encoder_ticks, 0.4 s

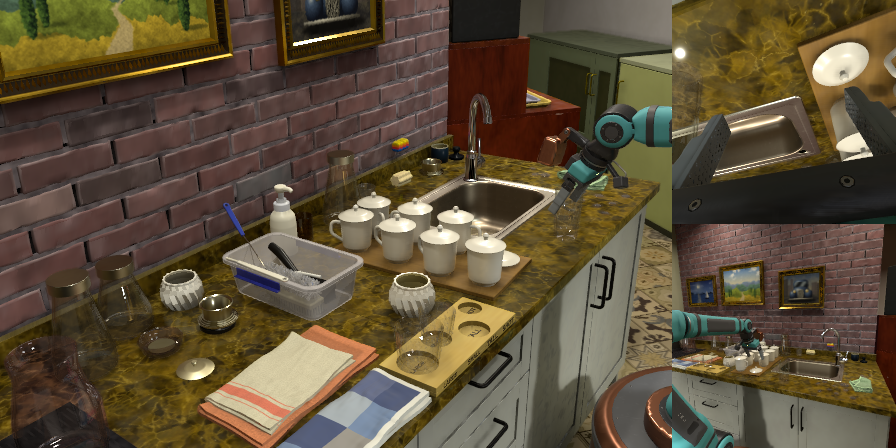R joints 39 -32 128 -4 57 10, 345 -243 958, 32 -32 -89, 73 68 2, 98. Base. Camera 949 1228 1549, -3 -92 -38, -100 5 -5
2489,1683,3504,2007,2699,2160,98,0,0,2048

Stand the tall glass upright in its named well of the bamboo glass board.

2710,1704,3495,2037,2697,2078,98,0,0,2048
